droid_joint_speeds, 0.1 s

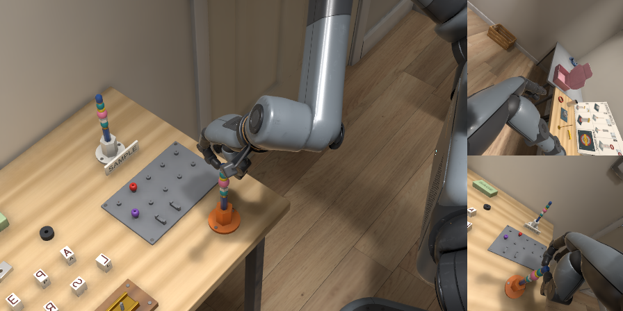R joints 118 41 -100 127 83 -87 141, 465 17 153, 0 0 -100, 83 -55 0, 0, tips 12 34 107, 25 56 109, 6 45 64, -14 43 57. L joints -33 27 98 137 -97 88 -85, 246 505 342, 95 -18 -27, -7 -92 39, 96, tips 17 13 122, 29 -106 123, 6 -107 125, -18 -107 121. Torso joints 531. Base. Camera 227 724 1099, 19 -60 -77, -95 -30 0

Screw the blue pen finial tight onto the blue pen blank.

[0.00, -0.01, 0.00, -0.01, 0.00, 0.00, 0.00, 0.97, 0.000, 0.000, 0.000, 0.000, 0.013, 0.000, 0.000, 0.000, 0.000, 0.000, 0.000, 0.000, 0.00, 0.00, -0.01, -0.01, -0.01, 0.00, -0.01, 0.00, 0.000, 0.000, 0.000, 0.000, 0.000, 0.000, 0.000, 0.000, 0.000, 0.000, 0.000, 0.000, 0.000, 0.000, 0.000, 0.00]
